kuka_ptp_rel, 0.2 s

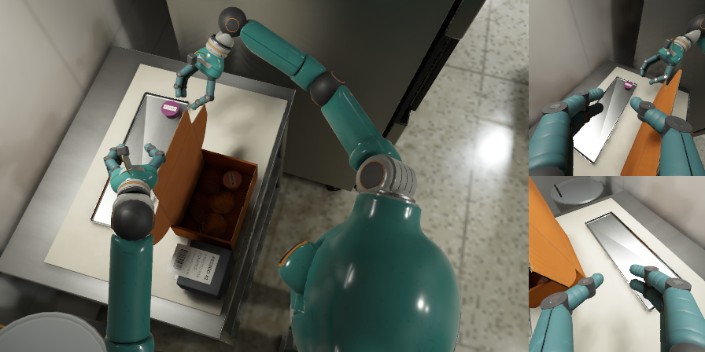R joints 52 61 -4 71 99 -91 36, 569 -362 178, 33 66 -67, 90 -45 0, 36, tips 0 -27 145, 12 26 146, -12 26 146. L joints 97 37 -48 90 76 -59 106, 563 -112 339, 47 -71 -53, -85 -53 -4, 37, tips 0 27 146, 12 -26 146, -12 -27 146. Torso joints 476. Base. Camera 173 194 1186, 12 -37 -92, -95 -32 1

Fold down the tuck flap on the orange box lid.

R: PTP_REL {A1 -0.04, A2 0.02, A3 0.03, A4 0.10, A5 0.01, A6 0.01, A7 0.06}
L: PTP_REL {A1 -0.17, A2 1.08, A3 0.20, A4 2.89, A5 -0.63, A6 0.19, A7 -1.27}
L: GRIP(36.5)
